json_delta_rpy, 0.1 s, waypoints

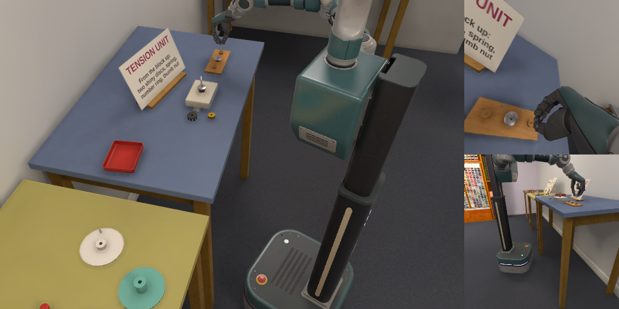R 656 -365 956, -1 0 -100, 100 6 -1, 8, tips 15 34 125, 24 56 126, 6 58 126, -10 41 61, -22 40 55. Base. Camera -176 835 1798, 37 -59 -72, -84 -55 1

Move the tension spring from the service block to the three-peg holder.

{"arm": {"position": {"x": 2.1, "y": -5.8, "z": -15.7}, "rotation": {"roll": -0.3, "pitch": -0.2, "yaw": 0.0}, "grip": 0.00, "thumb": {"thumb_x": 0.4, "thumb_y": 5.8, "thumb_z": -1.4}, "index": {"index_x": -0.6, "index_y": -2.9, "index_z": -0.9}, "middle": {"middle_x": -0.1, "middle_y": -2.8, "middle_z": -1.0}, "ring": {"ring_x": -0.1, "ring_y": 0.0, "ring_z": -0.1}, "little": {"little_x": 0.3, "little_y": 0.1, "little_z": -0.1}}, "base": {"forward": 0.1, "left": 0.1, "turn_left": 0.1}}
